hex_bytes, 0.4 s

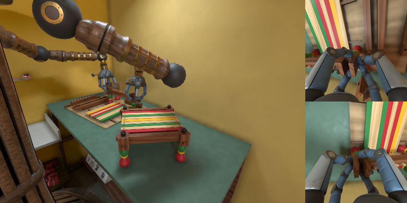R -117 389 1049, -15 99 8, -17 -11 98, 35, tips 0 -25 172, 33 -12 176, -10 29 175, -21 -6 171. L -367 392 1225, 16 97 -17, -99 16 -3, 26, tips 0 15 172, 33 8 176, -13 -30 175, -12 5 170. Base. Camera 517, 1 37 93, 100 -3 0

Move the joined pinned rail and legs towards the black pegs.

7FB80080E800800800BD280077082A87882381381F88C81B74F8168297FC7FE803800800800C628008B98308787E681482578781A7407F0836800800800
